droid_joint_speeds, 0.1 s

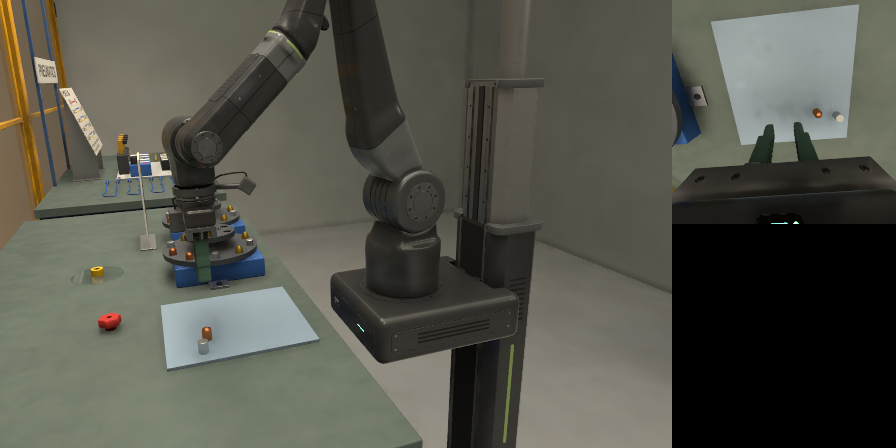R joints -9 26 107 -1 47 9, 437 -9 103, -1 -1 -100, 0 100 -1, 26. Torso joints 480. Base. Camera 503 847 417, -33 -90 -27, -94 34 -2

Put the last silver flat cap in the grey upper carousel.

[-0.54, 0.25, -0.12, 0.00, -0.13, 0.54, 0.76, 0.000, 0.000, 0.000, 0.00]
